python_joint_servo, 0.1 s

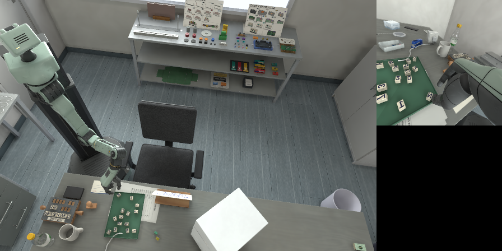R joints -21 11 108 -44 -108 96, 586 35 73, 33 1 -94, 5 -100 1, 13, tips 20 33 148, 20 79 150, 8 52 90, -13 48 80. Torso joints 578. Base. Camera 1165 103 1500, -43 35 -84, 57 82 5
arm.servo_j([-0.365, 0.197, 1.879, -0.765, -1.883, 1.678])
arm.gripper.move(0.013)
arm.move_thumb(0.020, 0.033, 0.148)
arm.move_index(0.020, 0.079, 0.150)
arm.move_middle(0.008, 0.052, 0.090)
arm.move_ring(-0.013, 0.048, 0.080)
torso.move(0.578)
base.move(0.000, 0.000, 0.000)

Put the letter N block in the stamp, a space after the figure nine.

arm.servo_j([-0.366, 0.199, 1.864, -0.758, -1.870, 1.691])
arm.gripper.move(0.014)
arm.move_thumb(0.019, 0.034, 0.148)
arm.move_middle(0.007, 0.052, 0.089)
arm.move_ring(-0.013, 0.048, 0.079)
